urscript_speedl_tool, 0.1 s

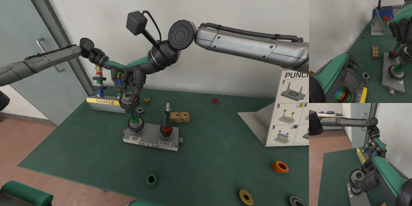R -93 204 268, -39 87 -32, -64 0 77, 19, tips 16 22 124, 15 69 125, 7 45 63, -10 43 56, -22 42 50. L -148 274 422, 22 87 -45, -90 0 -44, 29, tips 15 -16 125, 15 -77 125, 7 -43 74, -10 -40 66, -22 -39 60. Base. Head 13 33. Camera 444, -3 67 74, 100 4 0

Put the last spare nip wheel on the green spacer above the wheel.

speedl(in_tool([-0.045, 0.004, 0.080, 0.00, 0.00, 0.00]), a=5) # right
rq_move(245) # right
set_thumb([0.000, 0.000, 0.000]) # right
set_index([0.000, 0.000, 0.000]) # right
set_middle([0.000, 0.000, 0.000]) # right
set_ring([0.000, 0.000, 0.000]) # right
set_little([0.000, 0.000, 0.000]) # right
speedl(in_tool([0.000, 0.000, 0.000, 0.00, 0.00, 0.00]), a=5) # left
rq_move(178) # left
set_thumb([0.000, 0.000, 0.000]) # left
set_index([0.000, 0.000, 0.000]) # left
set_middle([0.000, 0.000, 0.000]) # left
set_ring([0.000, 0.000, 0.000]) # left
set_little([0.000, 0.000, 0.000]) # left
set_base([0.000, 0.000, 0.00])
set_head([0.00, 0.00])
